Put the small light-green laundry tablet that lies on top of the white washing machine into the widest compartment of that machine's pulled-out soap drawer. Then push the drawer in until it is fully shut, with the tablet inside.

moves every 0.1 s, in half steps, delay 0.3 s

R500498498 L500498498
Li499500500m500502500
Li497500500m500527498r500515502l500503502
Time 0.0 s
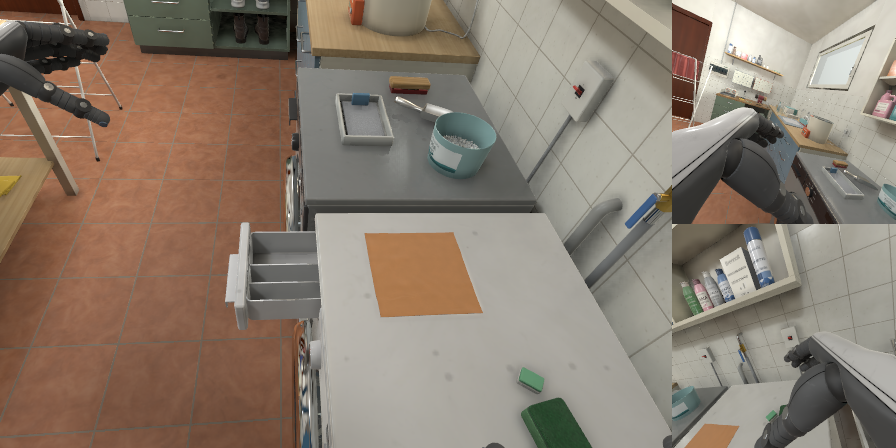C548 R570605270516553583597477496136t521485675i530648677m506649678r482650673l460647646e485661156 L408598412581546537524531408136t521515675i530352677m506351678r482350673l460353646e310657299

Li494500500m501563479r501559491l502531509
Li493500499m502578446r502584458l509576494
Lm503556439r503572424l511587455
Lm502524456r501534433l506555432
Lr501506464l502516451
Lm500502491l501499481
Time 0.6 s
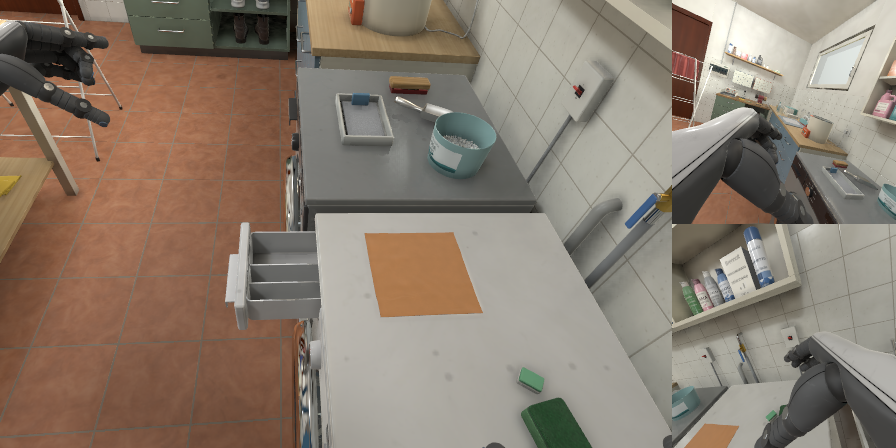C548 R570605270516553583597477496136t521485675i530648677m506649678r482650673l460647646e486661156 L408598412581546537524531408104t521516675i523354677m507427641r484426648l466410650e310657299

Li499499500m500500493r501499497l501499494
L514502490500502500500t500497501i499502500l501499494
L536508477499504502500t500493501i500506500
L562514465497508503500t500490501i500509500
L584518456497510505500t500489501i500510500
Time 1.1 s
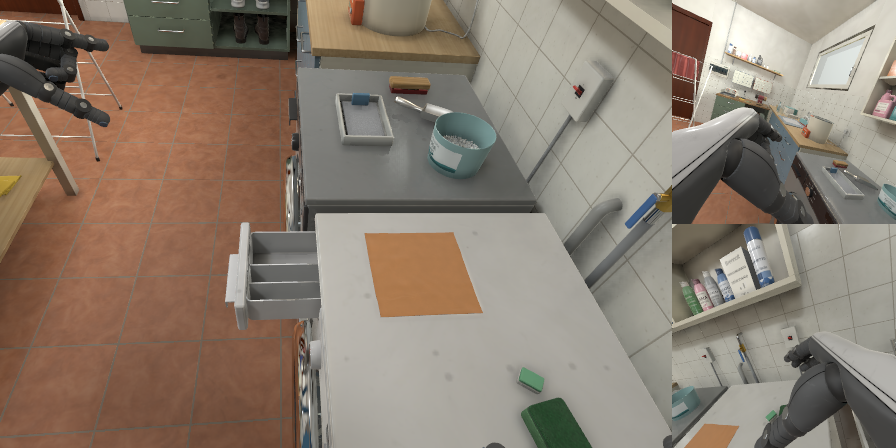C548 R570605270516553583597477496136t521485675i530648677m506649678r482650673l460647646e486661156 L408598412581546537524531408097t521516675i521356678m509438606r486443594l470445588e310657299

L593522451497512505500t500490500i500510500
L595522449495512505500t500490500i500510500e548510511
L592522447495512505500t500489500i500505500
L593520449495514505500t500489500i500505500
L593522449495514503500t500496500i500504500
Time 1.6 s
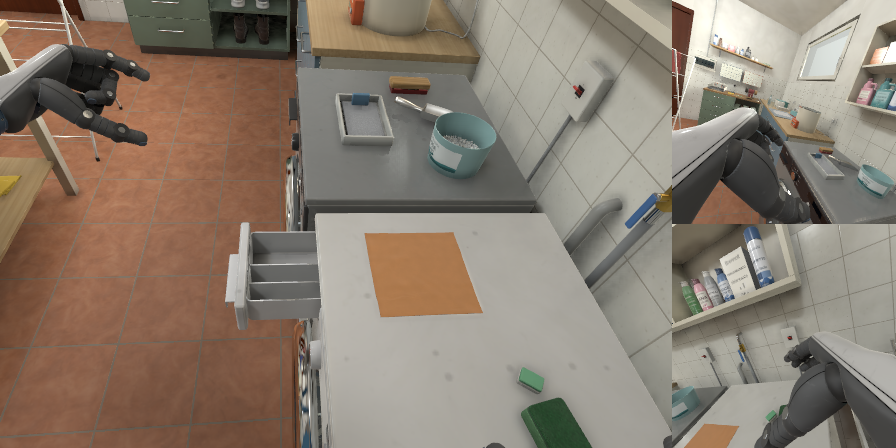C548 R570605270516553583597477496136t521485675i530648677m506649678r482650673l460647646e486661156 L428604401582550529515530406074t522500677i521371678m509438605r486443593l470444585e319660300

R498498499 L593522449495512503500t500497500
L593522449495512505500t500497500i500504500e557506507
L593522449495514505500t500488500i501511500m500500496r500500497l500500497
L591524452495514505500t500499500i500499500m501500500r500500501l501500500
L593522451495512503500i500497500m500500501l500500501
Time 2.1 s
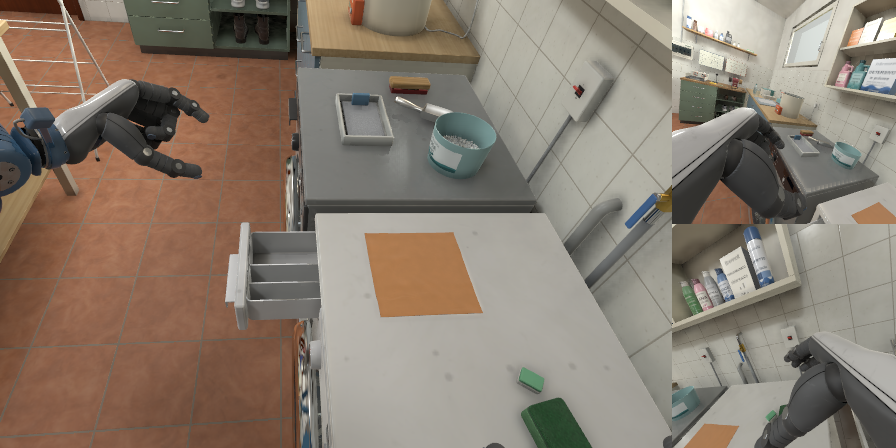C548 R570605270516553583597477496136t521485675i530648677m506649678r482650673l460647646e485661156 L454611387582555518504526403060t522490677i521379678m509438605r486443593l470444584e335663300

L593522449495512503500r500500502e558500509
L593522449495512505500e540490532
L593522451495512505500e537486536
L593520451495514503500e535480545
L593522449495514503500e539480542
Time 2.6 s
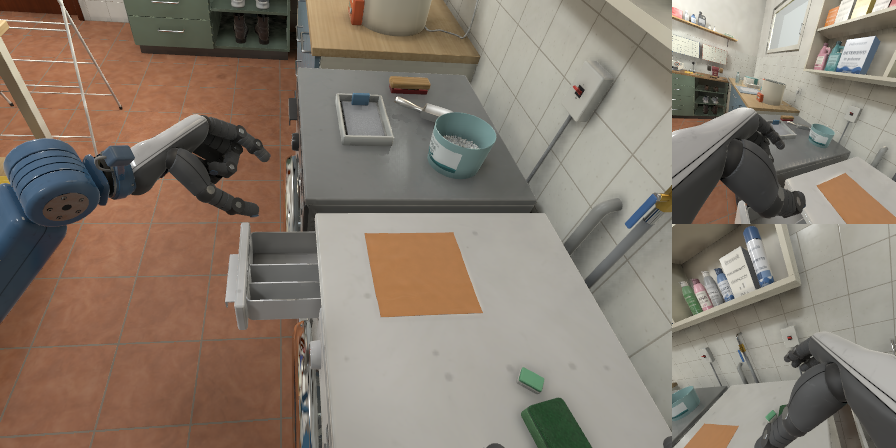C548 R570605270516553583597477496136t521485675i530648677m506649678r482650673l460647646e485661156 L480618373580560506492521403058t522488677i522379678m509438605r486443594l469444585e351664301

L591522452497512505500e547482534
L593520451497512505500e549476542
L593520449495514503500e551474541
L593522449495514503500e550468548
L593522449495512503500e550460556
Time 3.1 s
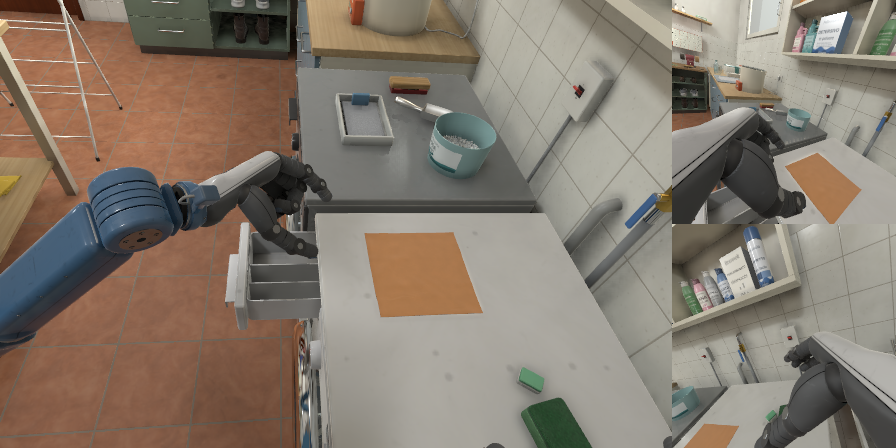C548 R570605270516553583597477496136t521485675i530648677m506649678r482650673l460647646e485661156 L506625359577564496480517404058t522488677i522379678m509438605r486443594l469444585e362660311

L591524452495512505500e554454555
L591524452495514505500e555448561
L593526449495514503500e557442560
L591528452495512503500e567454531
L589528452495512505500e576470499
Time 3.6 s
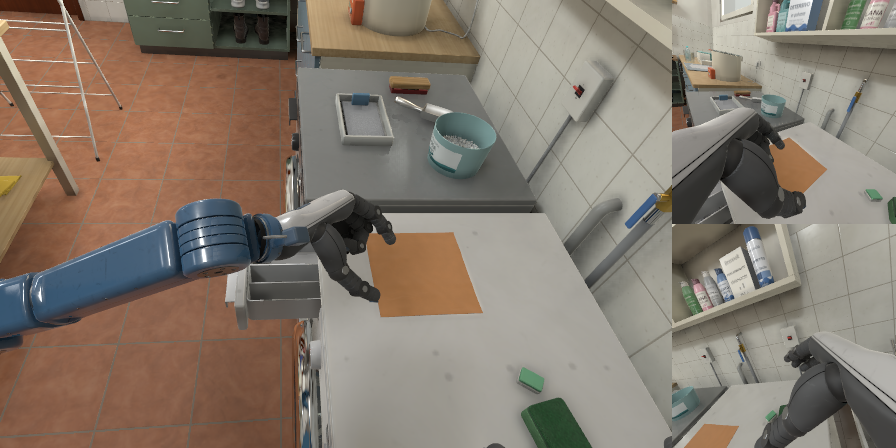C548 R570605270516553583597477496136t521485675i530648677m506649678r482650673l460647646e485661156 L532632345573567484469512406058t522488677i522379678m509438605r486443594l469444585e377651323

L589528452495512505500e580478481
L589530452495510503500e580476475
L590532454495510503500
L587532453495510503500
L584530456497510503500e576466476
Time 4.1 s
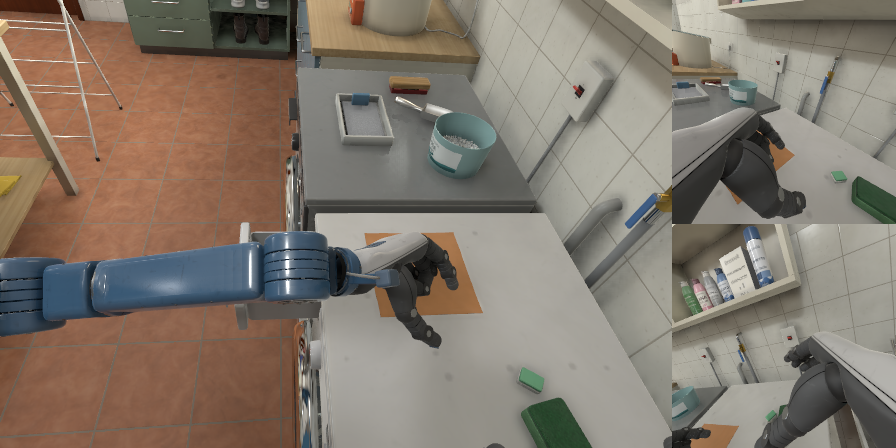C548 R570605270516553583597477496136t521485675i530648677m506649678r482650673l460647646e485661156 L557641331567570473457506410058t522488677i522379678m509438605r486443594l469444585e395640328

L569526461497508503500e563456497
L549518474498506500500e548454511
L525508486498502500500e527466512
L507500496
hold
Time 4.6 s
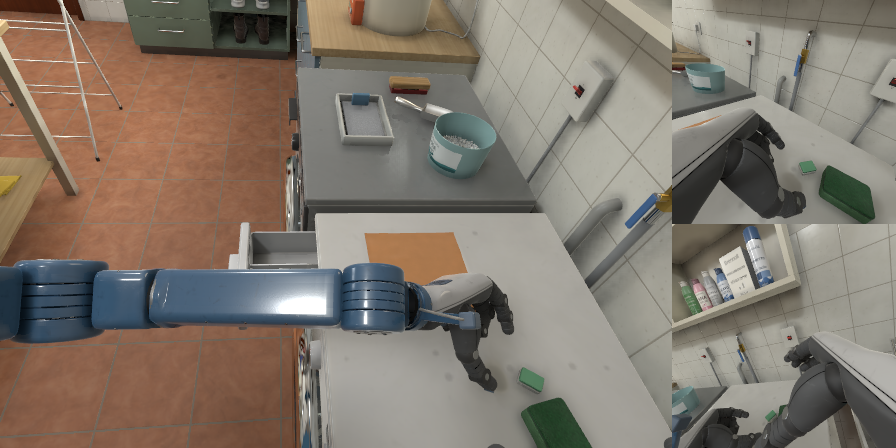C548 R571605270516553583597477496136t521485675i530648677m506649678r482650673l460647646e485661156 L580651319561571464448501414058t522488677i522379678m509438606r486443594l469444585e417629324

hold
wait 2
L496496501
L494494501
hold
hold
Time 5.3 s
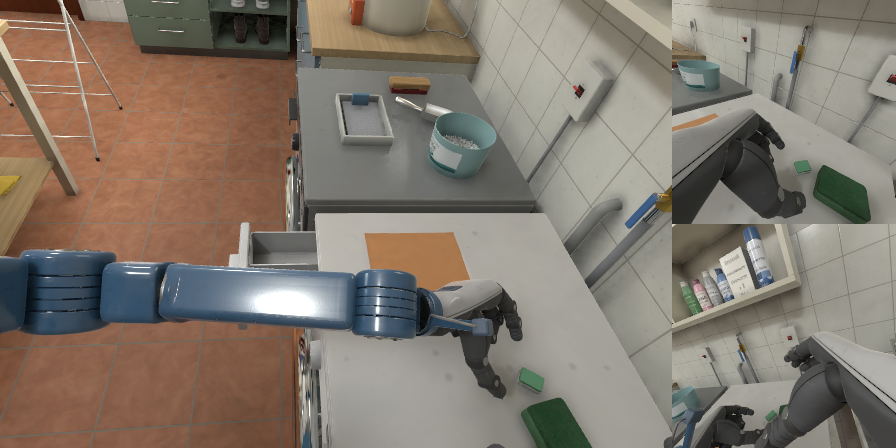C548 R570605270516553583597477496136t521485675i530648677m506649678r482650673l460647646e485661156 L582651318561571464449500414058t522488677i522379678m509438606r486443594l469444585e418628325

hold
L515502494t500497500i500502500e521478501
L535508490t500494500i500505500e538460505
L548518487t500491500i500509500e550448503
L548526487t500489500i500511500e553446498
L538526487t500489500i500511500e544452496
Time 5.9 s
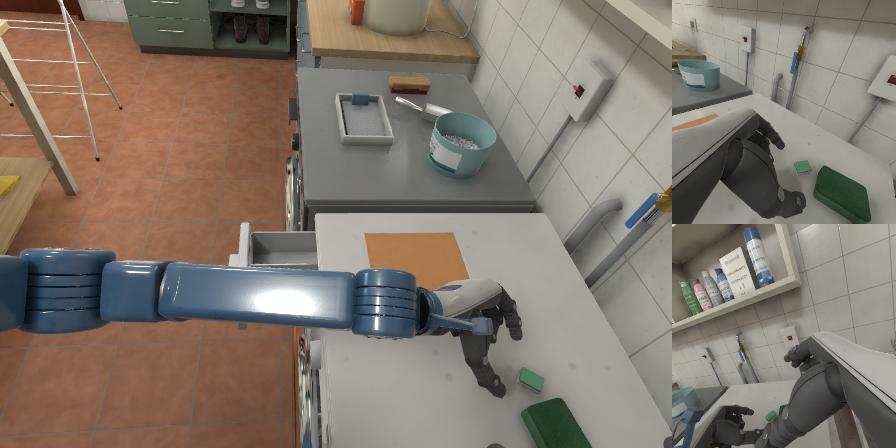C548 R570605270516553583597477496136t521485675i530648677m506649678r482650673l460647646e485661156 L583652318561571464449500414058t522488677i522380678m509438606r486443594l469444585e419626325

L520526491t500490500i500511500e532464495
R496496499 L511522493t499491500i499511500e523476493
L505516495t499490500i499511500e519484492
L501510496t500490500i500511500e513492493
Lt500489500i501512500
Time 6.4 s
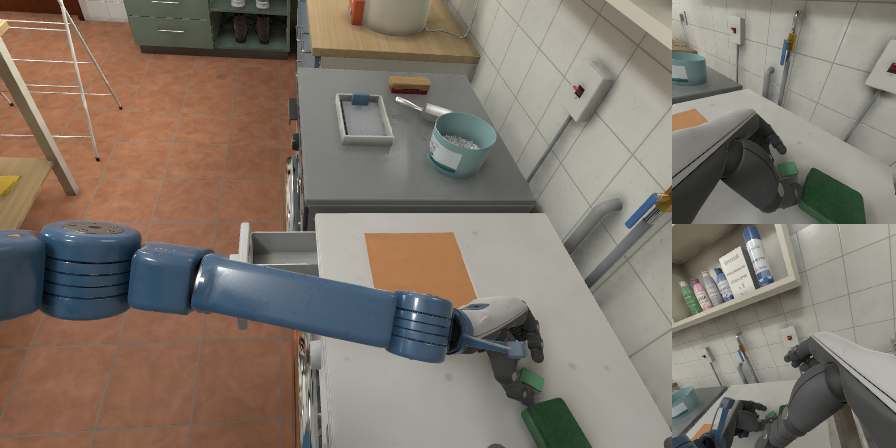C548 R570605270516553583597477496136t521485675i530648677m506649678r482650673l460647646e485661156 L594659315561571464449500414033t522472677i522396678m509438605r486443594l469444585e430613325

Lt499488500i500508500
Lt499490500i500506500
Lt498495499i500504499
Lt499497498i501506498m500500499r500500499l501500499
L496496501t499493497i502511497m500500496r500500496l501500496
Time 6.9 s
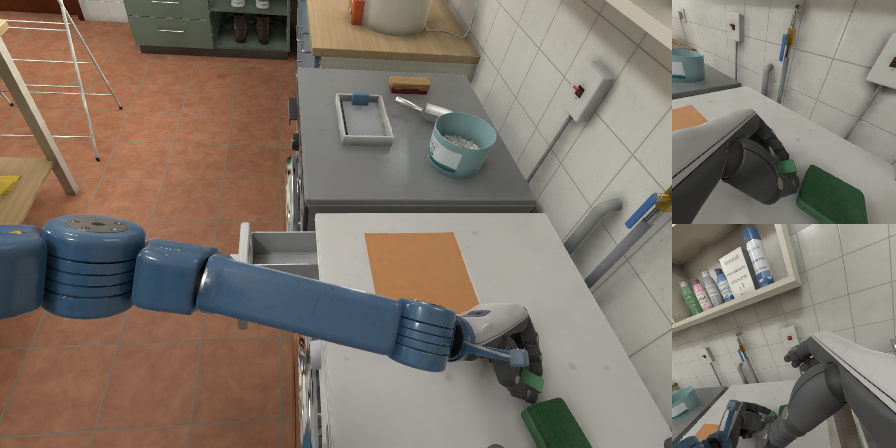C548 R570605270516553583597477496136t521485675i530648677m506649678r482650673l460647646e485661156 L595661315561571464449500414012t523459677i522411679m509438605r486443594l469444585e431613325

L494474501502506501500t499488496i502514496m500501495e506466523
L487446507502510501500t499489497i501511497m500500495r500500496l501499496e501454541
L469424524503516503500t501490498i501508498m500500495r500500496l501499496e483454558
L448424533505520505500t501489497i501510497m500500496r500500496e463458570
L429442550505522503500t502488497i502511497m500500496r500499496l500499497e445460581
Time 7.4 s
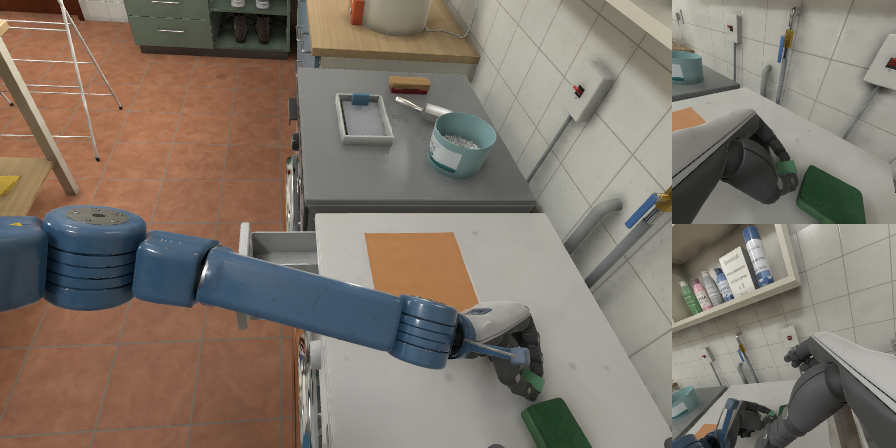C548 R571605270516553583597477496136t521485675i530648677m506649678r482650673l460647646e485661156 L595658315560571463447501415009t522457677i522414678m509438602r486443590l470444581e431611327

L416468555503522503500t502487497m500500496r500499496l500499497e432470580
L410486562503522503500i502512496m500500496r500499496l500499497e426472577
L409494560503522505500t501488497m500500496r500499496l500499497e426468571
L409496560503524505500m500500496l500499497e427466565
L409494558503524505500m500499496r499498498e427464558
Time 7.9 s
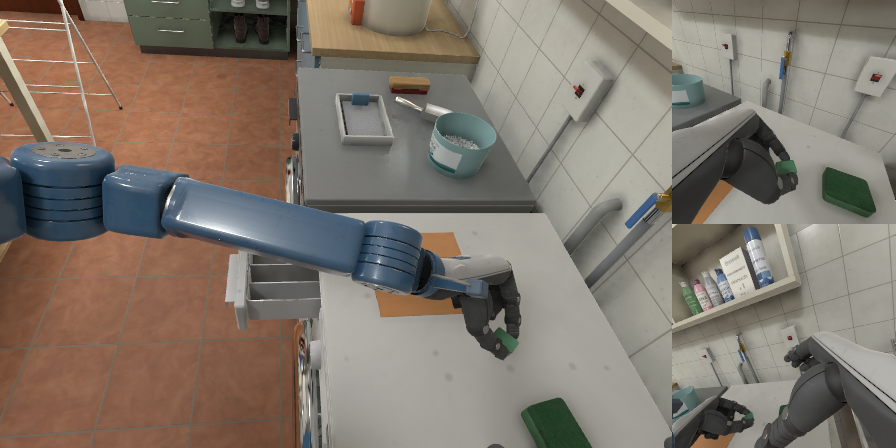C548 R570605270516553583597477496136t521485675i530648677m506649678r482650673l460647646e485661156 L578645326551575458434502425009t522456677i522413678m509438595r486442584l470442576e418601347

L409494560503522503500e428462554
L409496560503522503500
L409496560505522505500m500499499r500498499l500499499
L411496558508522506500
L412496556516520507500e441466530
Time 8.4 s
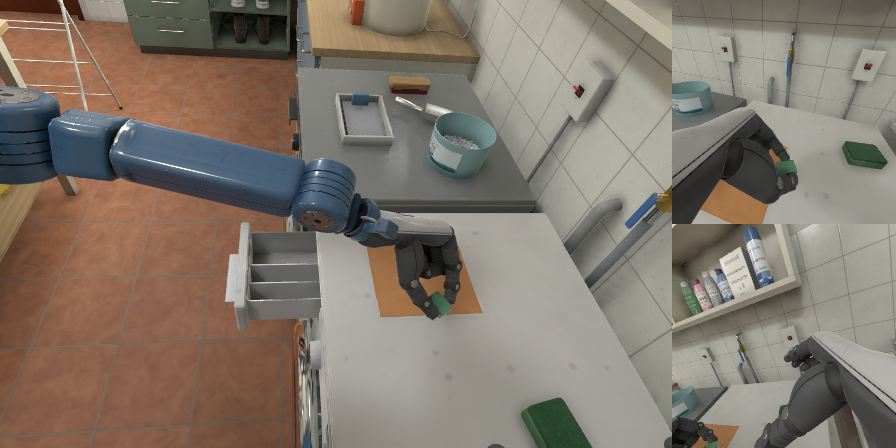C548 R570605270516553583597477496136t521485675i530648677m506649678r482650673l460647646e485661155 L554644342540578453421503438010t522457677i522414678m509437590r486440580l469441573e397594364

L412496554527518508500e443462528
L413496551531518509500e444464524
L413496551533520509500e445466521
L413498551533520509500e445464519
L413498551532518507500
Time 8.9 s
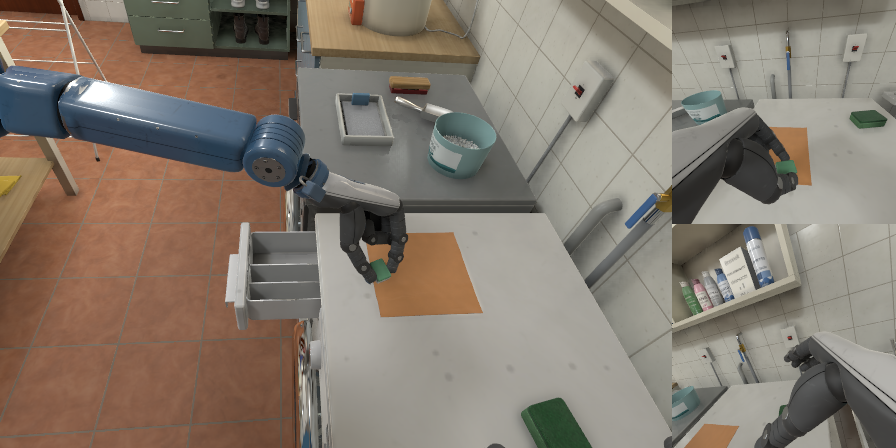C548 R570605270516553583597477496136t521485675i530648677m506649678r482650673l460647646e485661155 L530644357528587460412507453010t522457677i522414678m509436589r486439580l469440572e378585373

L413500551532518507500
L413502551531518509500
L415506549531518509500e447470509
L420516546531518509500
L436538536530516507500t502488497
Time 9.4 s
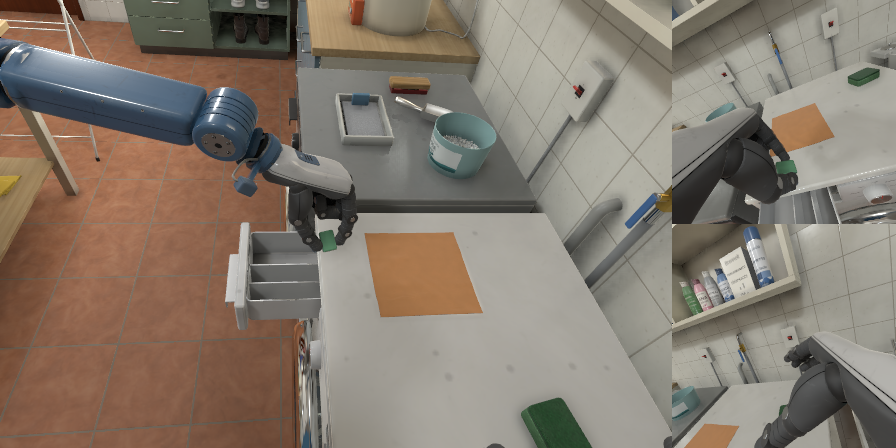C548 R570605270516553583597477496136t521485675i530648677m506649678r482650673l460647646e485661155 L505645374517598488405513473010t522457677i522414678m509436589r486439580l469440572e356576379

L454558523529514508500
L476560510522512507500
L492544502515508505500t501491498i501508498
L499522496t501493498i501506498
Lt500495499i500505499m500500501l501501501
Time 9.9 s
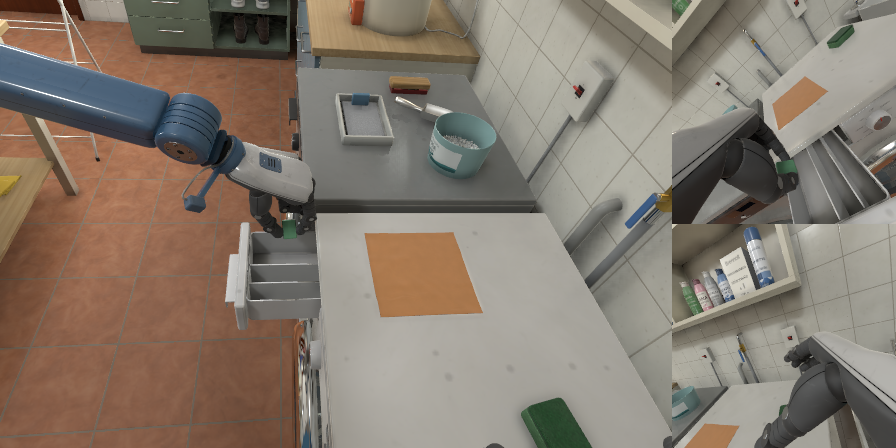C548 R570605270516553583597477496136t521485675i530648677m506649678r482650673l460647646e485661155 L490655383510599510401511489010t523457677i522414678m509436589r486439580l469440572e347574379

L498496499m500501502r500501501l501501502
Lm500501503r500501502
L498500499l501501502
L498520500500498500500
L499540502500496500500e509520496
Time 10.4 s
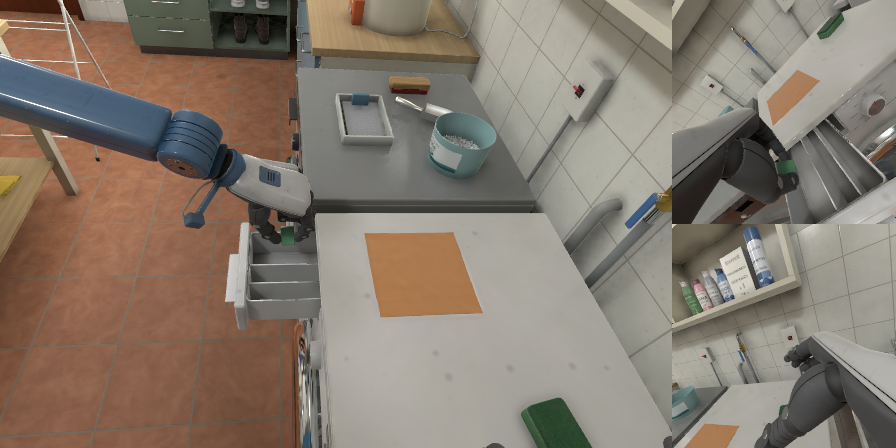C548 R570605270516553583597477496136t521485675i530648677m506649678r482650673l460647646e485661155 L489660384509599515401510492011t523457677i522413678m509437590r486440581l469441573e347577379

L499556502t501494498e511528493
L499560502e515532492
L496564501t500493498i501508498r499500499l500499500e512534491
L498558499t500492498i501509497m500499499r499500498l500499499e512534491
L500544498t500491498i502511497m500499498r500499498e510528491
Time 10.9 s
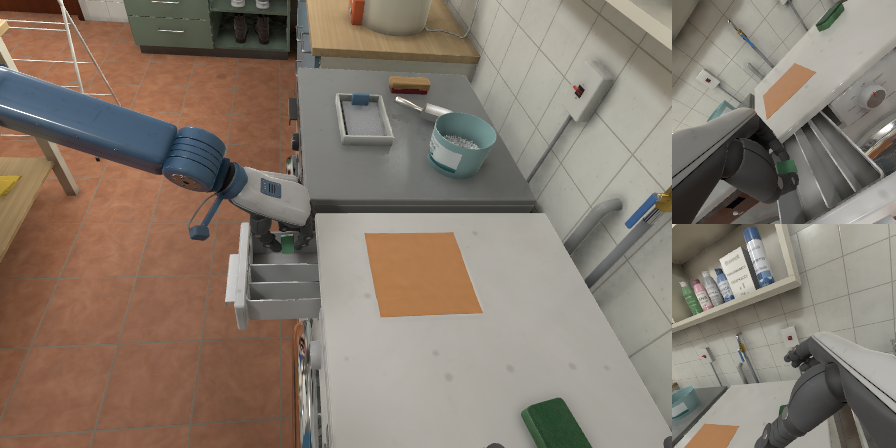C548 R570605270516553583597477496136t521485675i530648677m506649678r482650673l460647646e485661155 L489669384508599515401510490010t523457677i522412678m509437592r486440582l469442574e348581378

L499530496t501489498i502512497r500499498l500500499e509520494
L498522499t501488497i502512496e507514496
R498498499 L498518499t500492498i501508498m500500499l500499499e507514496
L500510500t500495499i501505499l501500500e505508497
Lm500500501r500500501l501500501e506502499
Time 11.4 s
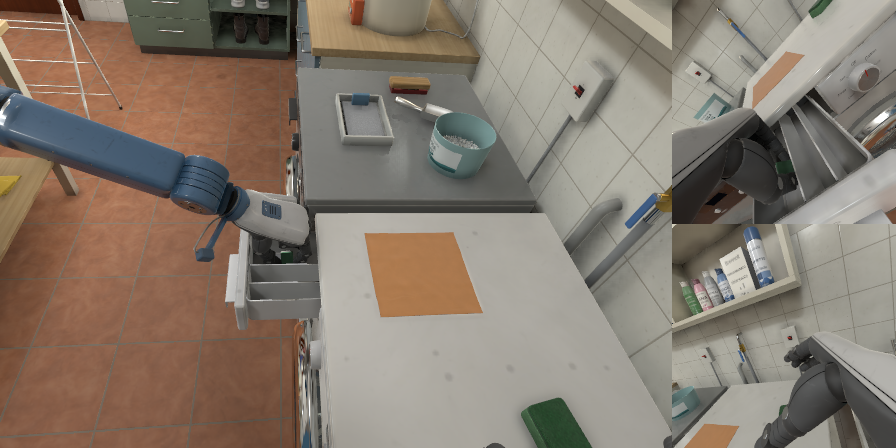C548 R570605270516553583597477496136t521485675i530648677m506649678r482650673l460647646e485661155 L489683384508599515401510490010t523457677i522413678m509436590r486439580l468441573e351588376

L498498499m500501502r500501501
Li500506498m500501503r500501502l501501502
hold
hold
hold
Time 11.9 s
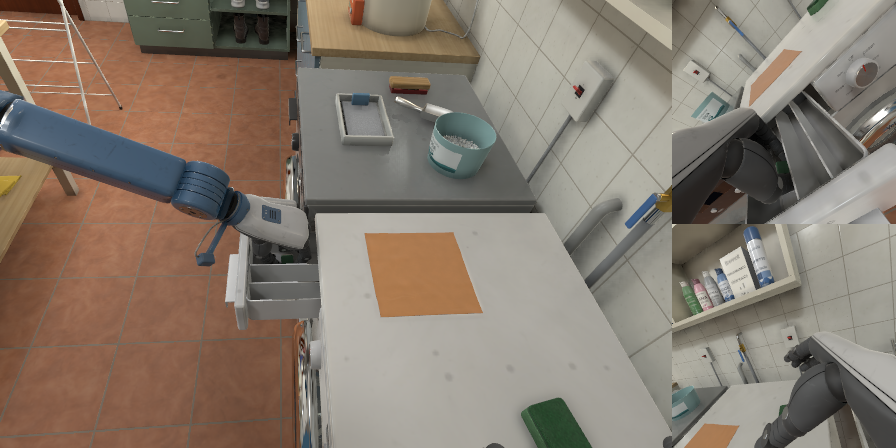C548 R570605270516553583597477496136t521485675i530648677m506649678r482650673l460647646e485661155 L489684384509599515401510490011t523457677i522413679m509437590r486440581l469441573e351589375

L499500496
hold
hold
hold
Lt500497499i500503499
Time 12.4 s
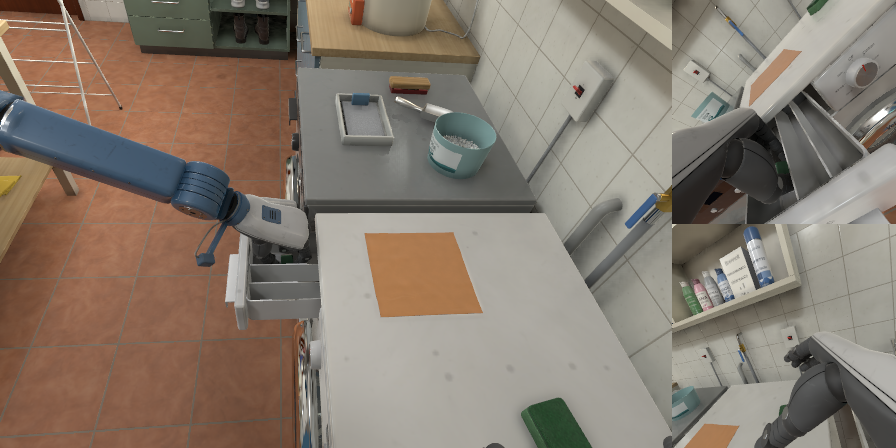C548 R570605270516553583597477496136t521485675i530648677m506649678r482650673l460647646e485661156 L489685384509599515401510490010t523457677i522413678m510437592r486440582l469442575e351590375

Lt500501500i500501500
Li500499500
Lt500501500
Lt500501500i500499500
Lt500502500i500499500
Lt500504500i499495500
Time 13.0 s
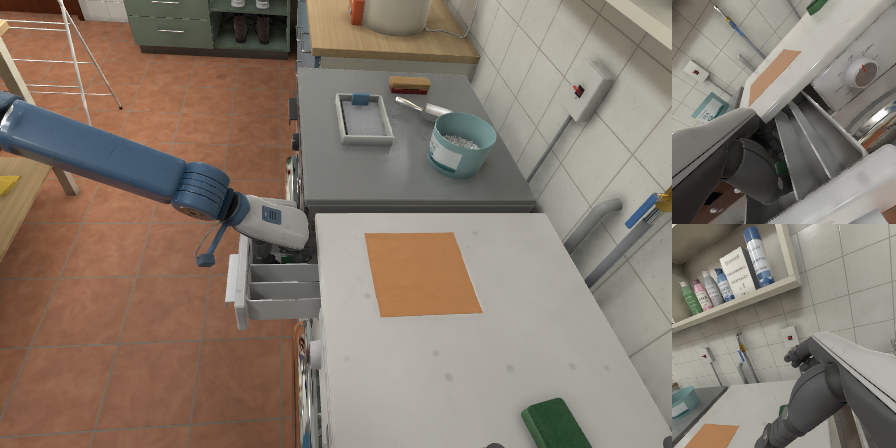C548 R570605270516553583597477496136t521485675i530648677m506649678r482650673l460647646e485661156 L489685384508599515401510490012t523458677i522412678m510437592r486440582l469442575e351590375

Li499496500
Lt500502500i500496500m500502505r500502504l501502503
Lt499500500m500501507r500502506l501503504
L498482500r500500506l501502508
L498456500m499500503r500499505
